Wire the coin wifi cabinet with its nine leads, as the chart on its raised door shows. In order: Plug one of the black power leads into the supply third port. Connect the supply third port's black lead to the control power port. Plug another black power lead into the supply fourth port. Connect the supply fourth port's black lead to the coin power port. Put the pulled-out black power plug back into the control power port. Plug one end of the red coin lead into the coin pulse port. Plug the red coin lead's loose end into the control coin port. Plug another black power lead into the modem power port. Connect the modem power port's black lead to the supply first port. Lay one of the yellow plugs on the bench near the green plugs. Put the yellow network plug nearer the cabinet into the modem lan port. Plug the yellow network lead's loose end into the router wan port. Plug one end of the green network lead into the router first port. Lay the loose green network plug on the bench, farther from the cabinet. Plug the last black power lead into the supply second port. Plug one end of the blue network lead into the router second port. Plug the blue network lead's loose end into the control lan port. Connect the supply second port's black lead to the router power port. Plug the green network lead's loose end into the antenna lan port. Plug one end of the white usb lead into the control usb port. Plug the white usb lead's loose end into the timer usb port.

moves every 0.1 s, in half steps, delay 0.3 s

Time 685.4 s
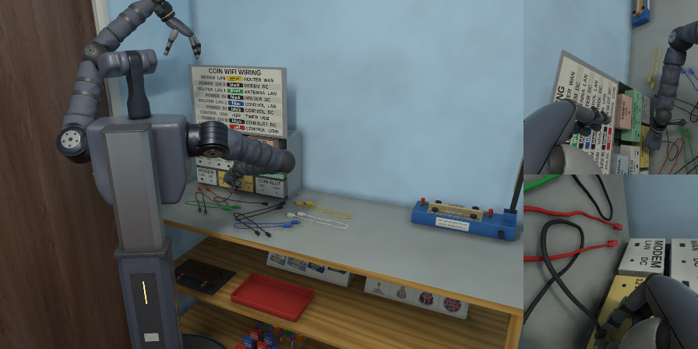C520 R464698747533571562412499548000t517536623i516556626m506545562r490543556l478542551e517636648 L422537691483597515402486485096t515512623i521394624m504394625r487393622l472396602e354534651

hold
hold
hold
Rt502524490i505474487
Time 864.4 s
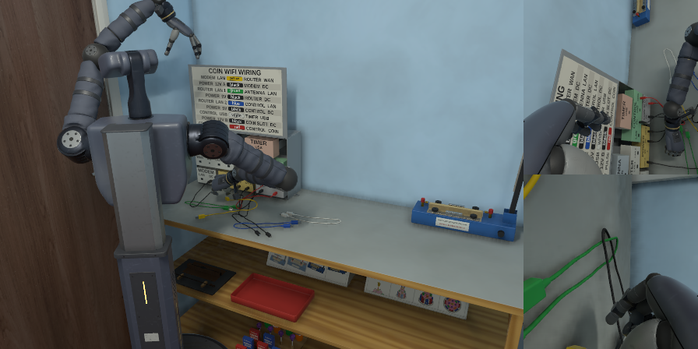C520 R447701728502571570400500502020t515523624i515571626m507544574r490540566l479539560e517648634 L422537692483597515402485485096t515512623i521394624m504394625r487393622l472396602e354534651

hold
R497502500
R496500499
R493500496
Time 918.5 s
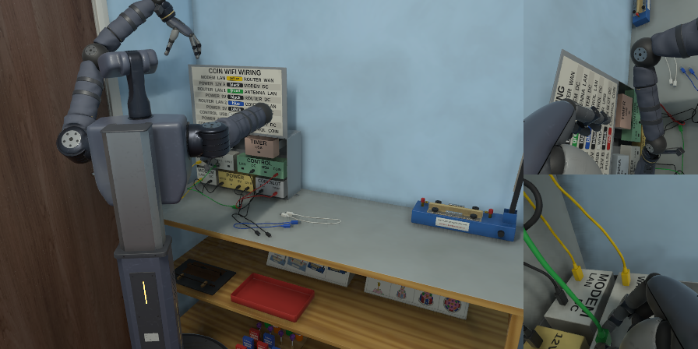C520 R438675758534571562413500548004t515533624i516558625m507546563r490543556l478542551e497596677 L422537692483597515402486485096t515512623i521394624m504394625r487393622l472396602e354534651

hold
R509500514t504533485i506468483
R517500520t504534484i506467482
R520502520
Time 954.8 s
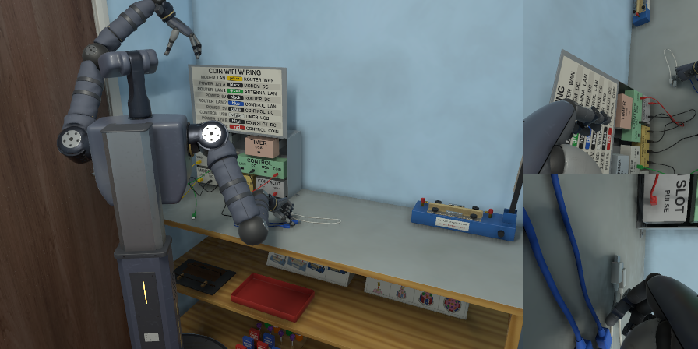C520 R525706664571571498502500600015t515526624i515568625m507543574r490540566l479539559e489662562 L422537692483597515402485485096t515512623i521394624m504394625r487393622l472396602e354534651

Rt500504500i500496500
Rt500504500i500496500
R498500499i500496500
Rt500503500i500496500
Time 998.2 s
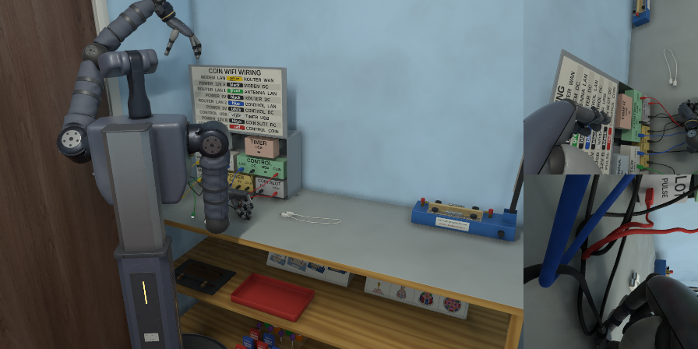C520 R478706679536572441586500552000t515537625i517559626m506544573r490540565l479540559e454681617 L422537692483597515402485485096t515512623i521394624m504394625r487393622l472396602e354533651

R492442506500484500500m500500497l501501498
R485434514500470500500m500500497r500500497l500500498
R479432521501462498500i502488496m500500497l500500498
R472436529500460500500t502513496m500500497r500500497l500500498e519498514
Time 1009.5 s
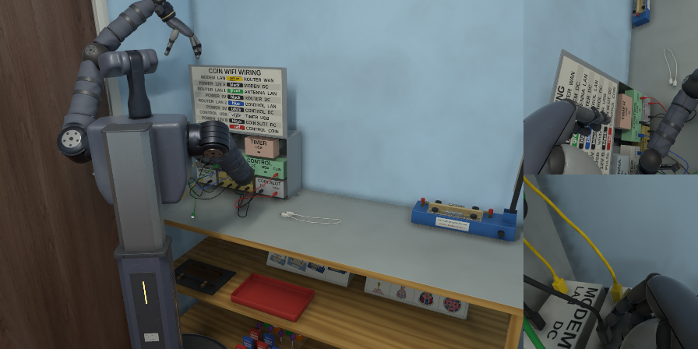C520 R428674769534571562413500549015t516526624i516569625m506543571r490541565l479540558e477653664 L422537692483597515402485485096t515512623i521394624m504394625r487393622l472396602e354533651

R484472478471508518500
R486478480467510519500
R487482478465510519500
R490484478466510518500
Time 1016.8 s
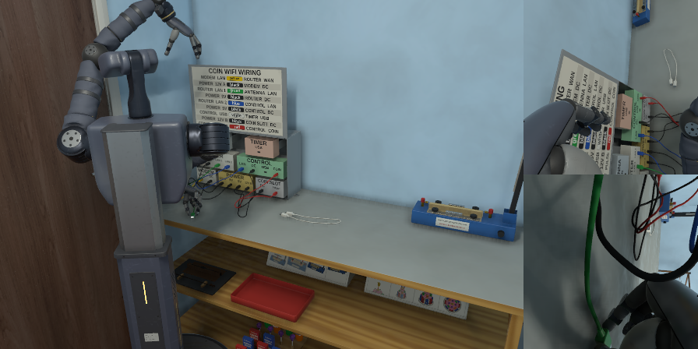C520 R418706692506571430600500508005t515532625i516560626m507544574r490540566l479539559e443630679 L422537692483597515402485485096t515512623i521394624m504394625r487393622l472396602e353533651

R502472501t503522492m500500497l501500497e509472514
R502460501499498502500t503522492i503478491m500500497r500500497e515462516
R500454503503488508500i500477490m500500497r500500497l501501497e531458519
R502454507510476516500t505522491i501476489m500500497r500500497
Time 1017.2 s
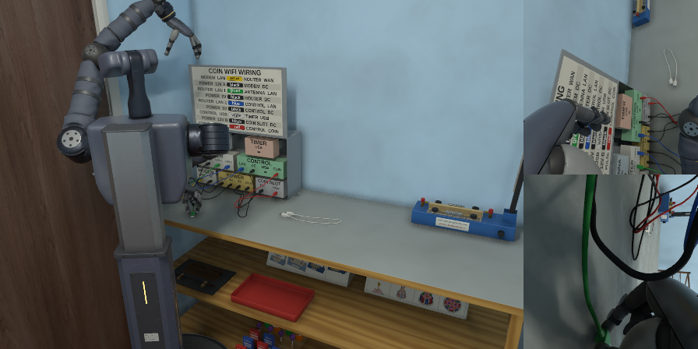C520 R418703692506571430600500508002t515534624i520558626m507544571r490540563l479539557e444627681 L422537692483597515402485485096t515512623i521394624m504394625r487393622l472396602e354533651

R501454511513468519500t505523491m500500497r500500497l500500498
R501456517511468520500t505526490i505474488m500500497r500500497l500500498
R501458520510468519500t505527489i505473487m500500497l500500498
R502460523510468516500m500500497r500501498l500501498
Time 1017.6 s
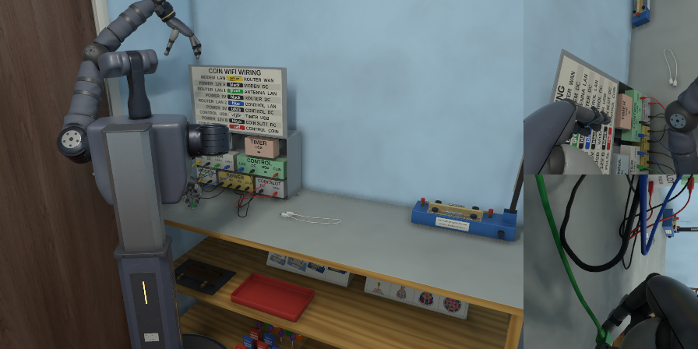C520 R419694694509576435597509524003t514534624i516558626m507544568r490540560l479540554e452617685 L422537692483597515402485485096t515512623i521394624m504394625r487393622l472396602e354534651

R502462525509466514500m500500497
R502464528509464514500
R502466528508464512500m500501499r499501499l500501499
R502468531509464511500
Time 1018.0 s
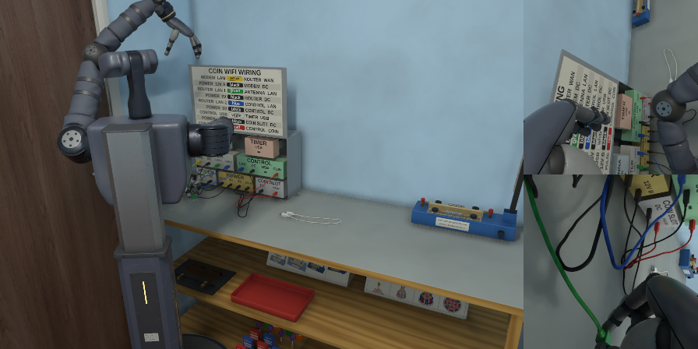C520 R419685699514582444586518547003t515534624i516558625m507544564r490541557l479540552e459608687 L422537692483597515402485485096t515512623i521394624m504394625r487393622l472396602e354534651

R502470531509462511500e520460501
R502470531509462508500r500502499
R502470531509462505500
R501470533507462504500
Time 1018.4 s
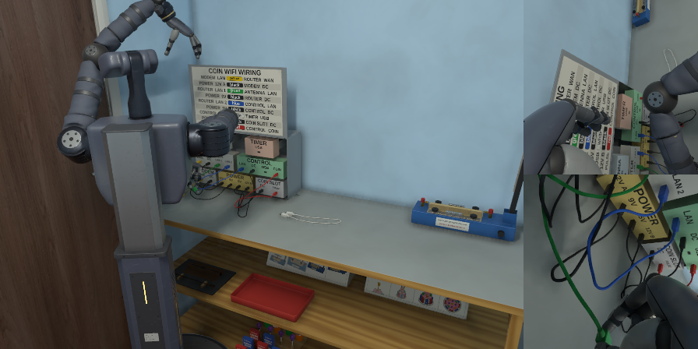C520 R420679706521586454568521570003t515534624i516558625m507545563r490542557l478541551e463600687 L422537692483597515402485485096t515512623i521394624m504394625r487393622l472396602e354534651

R502470534507462504500e528480495
R504472532509462505500
R504472532509462502500
R504470532508462499500
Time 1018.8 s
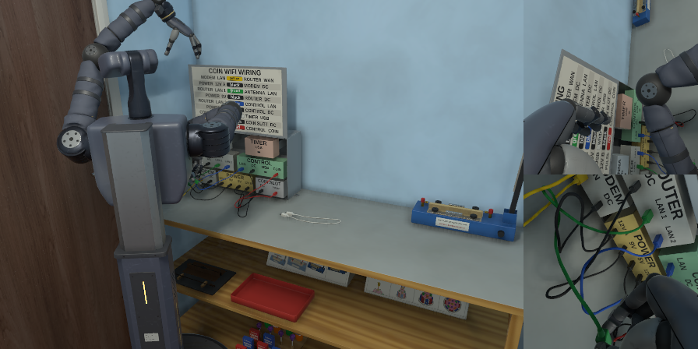C520 R421672713529590466545518588003t515534624i516558625m507545563r490543556l478541551e468594686 L422537692483597515402486485096t515512623i521394624m504394625r487393622l472396602e354534651

R502472531508462499500
R501472530507462498500
R502472531508462497500
R504472532508462497500e523474491
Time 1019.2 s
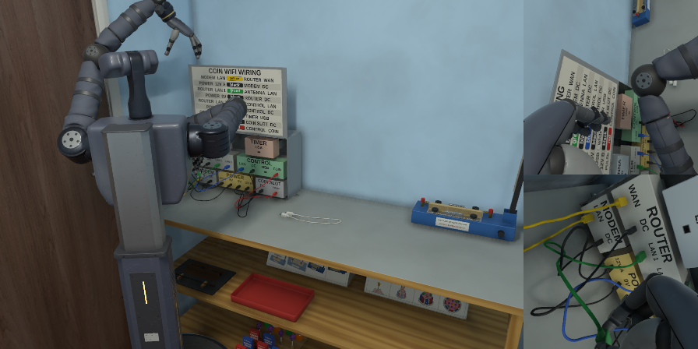C520 R421666721536591481518513598003t515534624i516558625m507545563r490543556l478541551e473590685 L422537692483597515402485485096t515512623i521394624m504394625r487393622l472396602e354534651

R505472531508462497500e525472490
R505472531510462495500
R502472531510462495500
R502472531509464492500
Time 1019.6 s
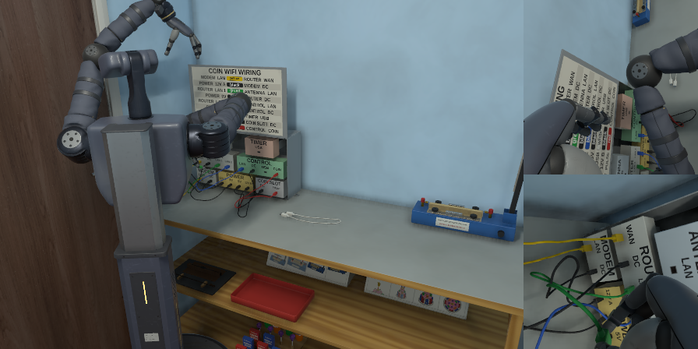C520 R422660728542591498490507599003t515534624i516558625m507545563r490543556l478541551e477584683 L422537692483597515402485485096t515512623i521394624m504394625r487393622l472396602e354533651

R505474531509464492500
R506474532509462492500
R506476532509462492500
R507478535511464491500e523488488
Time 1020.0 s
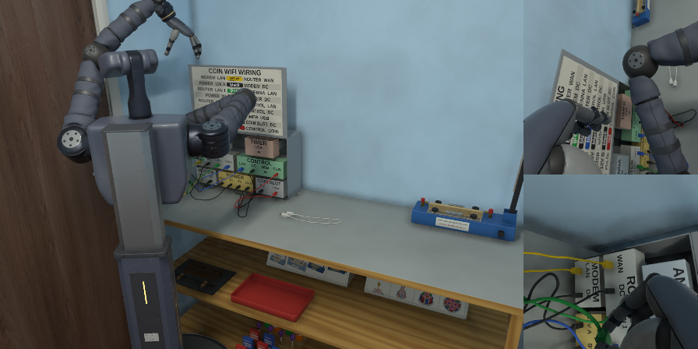C520 R423654736545588516463502593003t515534624i516558625m507545563r490543556l478541551e482581681 L422537692483597515402485485096t515512623i521394624m504394625r487393622l472396602e354534651

R507480535512464489500e520486489
R508482536512464489500e520490489
R511488536512464489500e522498490
R514492539514464491500e525502490
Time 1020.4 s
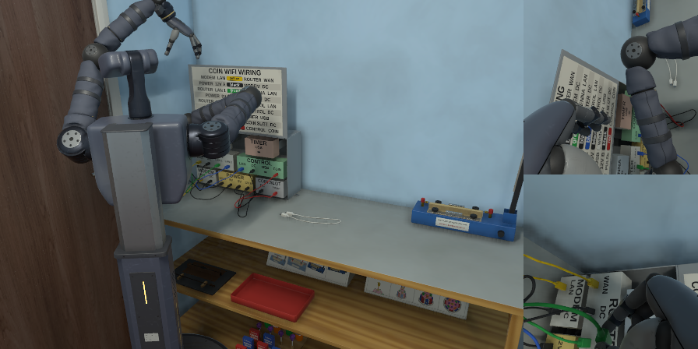C520 R425649744544583535439499579003t515534624i516558625m507545563r490543556l478541551e487579679 L423537692483597515402485485096t515512623i521394624m504394625r487393622l472396602e354533651

R517502539514464491500
R519510535512468489500
R518516529509476492500
R513516525507484495500
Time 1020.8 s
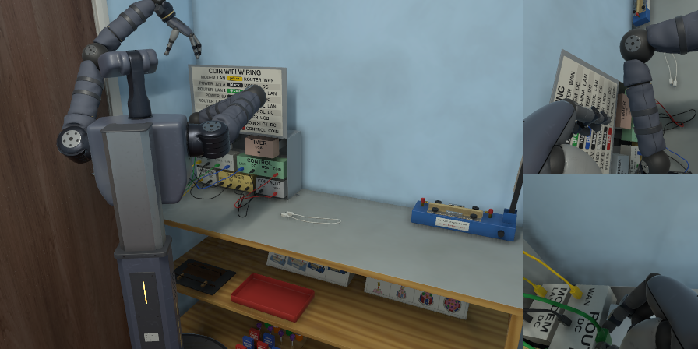C520 R427648753539575553420498560003t515534624i516558625m507545563r490543556l478541551e492579677 L422537692483597515402485485096t515512623i521394624m504394625r487393622l472396602e354533651

R510512516
R505508510500498500500
hold
hold
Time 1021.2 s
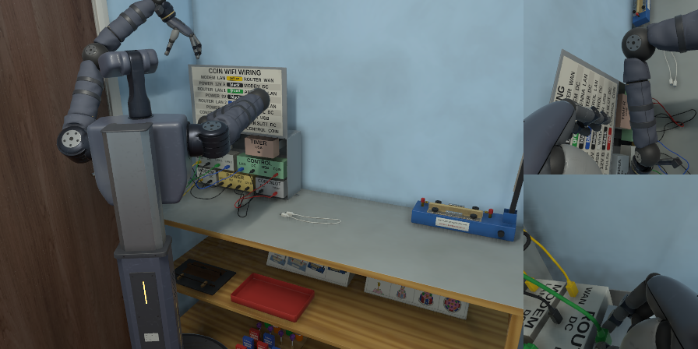C520 R430651759535571562413500549003t515534624i516558625m507545563r490543556l478541551e494582676 L422537692483597515402485485096t515512623i521394624m504394625r487393622l472396602e354533651

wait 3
R500500506
R501500511501498498500
R504500511
R505500510
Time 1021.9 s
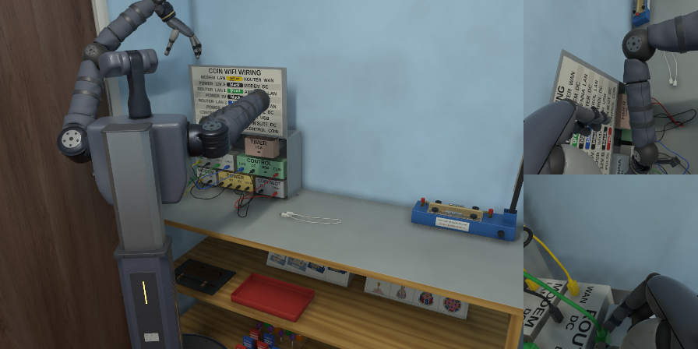C520 R430651759534571562413499549003t515534624i516558625m507545563r490543556l478541551e494582677 L422537692483597515402485485096t515512623i521394624m504394625r487393622l472396602e354533651

R502500507
R500500506
R498498506
R498500506
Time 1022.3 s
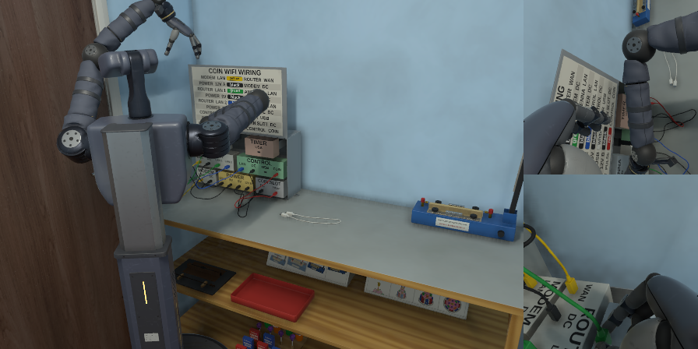C520 R431651762534571562413500548003t516534624i516558625m507545563r490543556l478541551e493582677 L422537692483597515402485485096t515512623i521394624m504394625r487393622l472396602e354533651

R500502503
R506504500
R510502498
R511498499
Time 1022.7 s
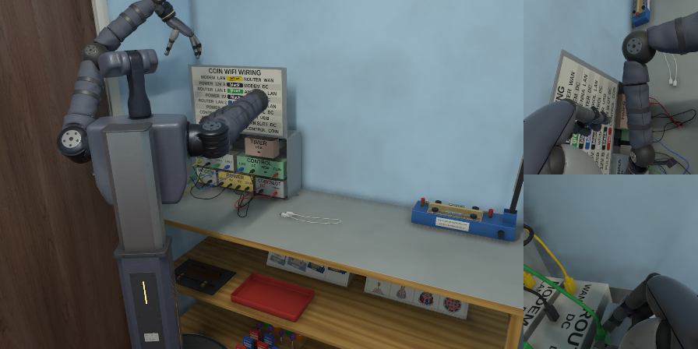C520 R430651762534570562413500549003t517534624i516558625m507545563r490543556l478541551e493582677 L422537692483597515402485485096t515512623i521394624m504394625r487393622l472396602e354533651

R507496501
R503496505
R505500507
R508502507
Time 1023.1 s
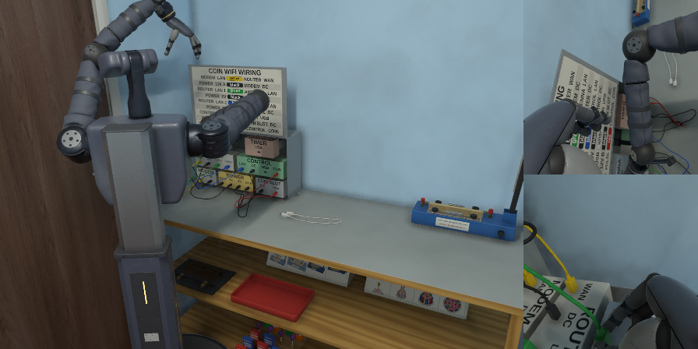C520 R431651762534571562412500548003t517534624i516558625m507545563r490543556l478541551e494582677 L422537692483597515402486485096t515512623i521394624m504394625r487393622l472396602e354533651

hold
R506502505
hold
hold
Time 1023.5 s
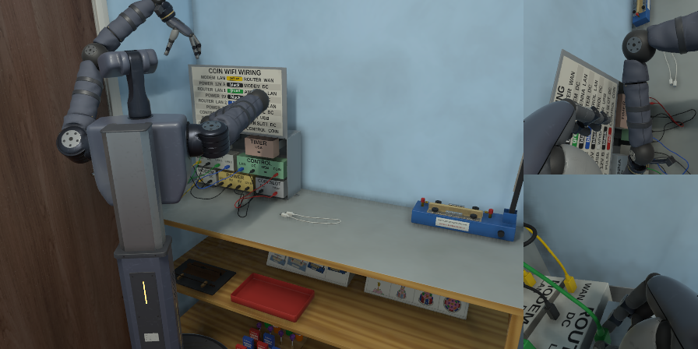C520 R431651762534571562412500548003t517534624i516558625m507545563r490543556l478541551e494582677 L422537692483597515402486485096t515512623i521394624m504394625r487393622l472396602e354533651

R514502512t502530486i506470484
R521502518t502533484i507467482
R523502520
R525502519t502533484i507466482
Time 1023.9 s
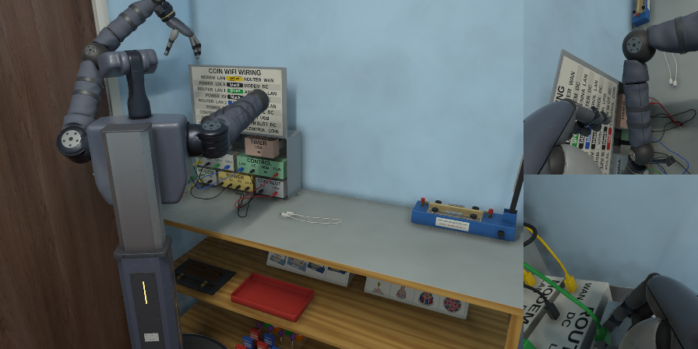C520 R431651762534571562412500548003t517534624i516558625m507545563r490543556l478541551e494582677 L422537692483597515402486485096t515512623i521394624m504394625r487393622l472396602e354533651

R524502521i507466481
R520504523
R520504520
R522504517
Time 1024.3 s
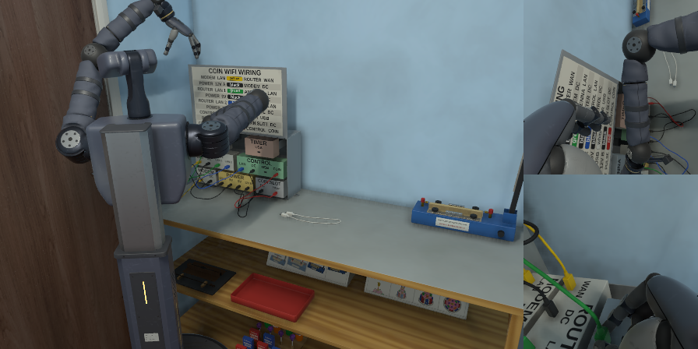C520 R433651764533571562412500547002t517534624i516558625m507545563r490543556l478541551e494582677 L422536691483597515402486485096t515512623i521394624m504394625r487393622l472396602e354533651

R523504520
R520504520
R511502512e493494502
R503502503
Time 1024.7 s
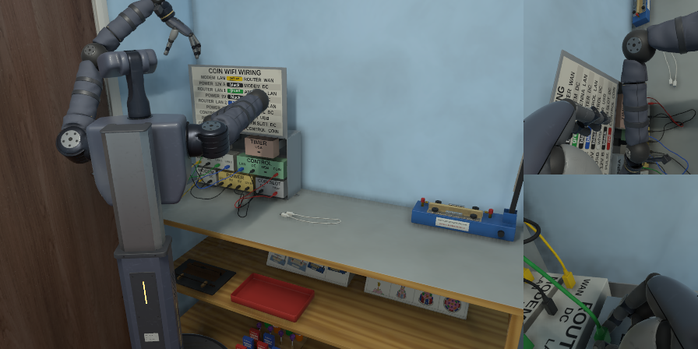C520 R433651764533571562412499547003t517534624i516558625m507545563r490543556l478541551e494582677 L422536691483597515402486485096t515512623i521394624m504394625r487393622l472396602e354533651

R503502503
hold
hold
Rt502526489i505473487
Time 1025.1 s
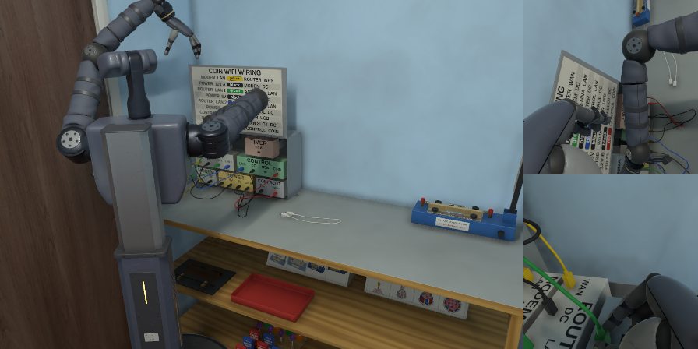C520 R433651764534571562412500548003t516534624i516558625m507545563r490543556l478541551e493582677 L422537692483597515402486485096t515512623i521394624m504394625r487393622l472396602e354534651

Rt501509497i502490497
Rt500499500i500501500
Rt500498500i499502500
Rt500497500i499503500
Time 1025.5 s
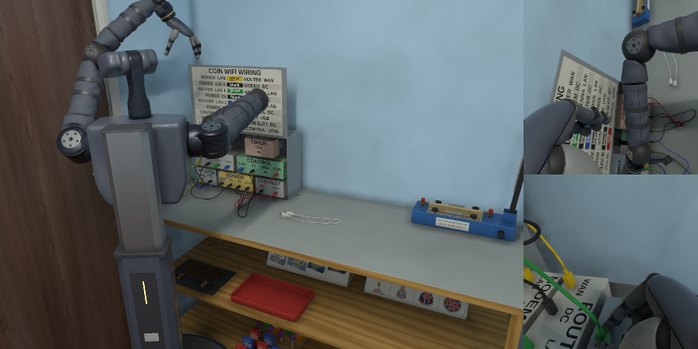C520 R433651764534570562412500548004t517533624i517559626m507545563r490543556l478541551e493582677 L422537692483597515402485485096t515512623i521394624m504394625r487393622l472396602e354534651

Rt499496500i499503500
Rt499494500i499508499m500498503r500498503l500500503
Rm500499503l500499503
Rt499497500i500505500m500499507r500498507l501498506
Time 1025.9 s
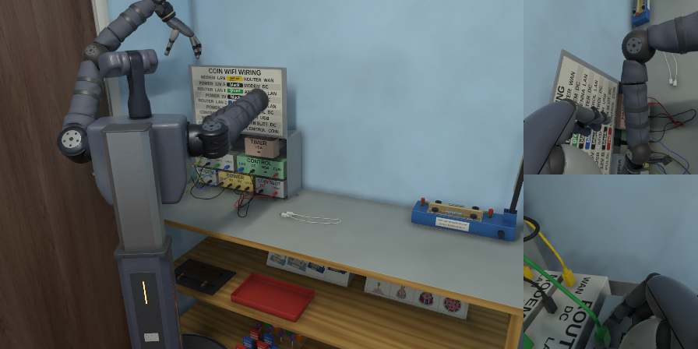C520 R433651765534570562413500548009t517530624i515562626m507545563r490543556l478541551e493582677 L422537692483597515402485485096t515512623i521394624m504394625r487393622l472396602e354534651

R498500499m500500504r500500504l500499503
R498500499r500500503
R497496495i500499500m499500502r500500502l500500502
R494490489
